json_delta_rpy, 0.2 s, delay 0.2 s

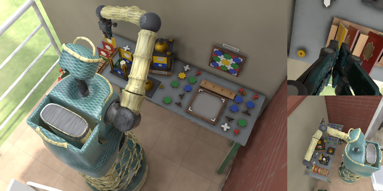R 619 289 148, 0 0 -100, -100 0 0, 3. Base. Camera -401 -694 1678, 40 29 -87, 49 -87 -6

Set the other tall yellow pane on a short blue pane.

{"arm": {"position": {"x": -9.7, "y": -10.1, "z": 40.7}, "grip": 0.00}}
